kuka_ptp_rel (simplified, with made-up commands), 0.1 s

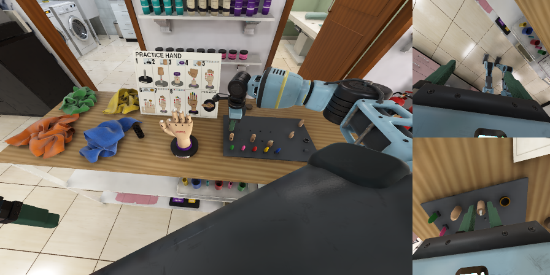R joints 103 51 -87 89 82 -82 -22, 548 -326 839, 0 0 -100, 87 -50 0, 27. L joints 125 66 -77 139 -72 101 -105, 327 263 1032, 0 0 -100, 0 -100 0, 110. Torso joints 411. Base. Head -24 51. Camera 181 -31 1311, 57 -26 -78, -41 -91 0

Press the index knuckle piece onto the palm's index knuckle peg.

R: PTP_REL {A1 0.02, A2 -0.01, A3 0.02, A4 0.00, A5 0.02, A6 -0.05, A7 0.00}
R: GRIP(0.0)
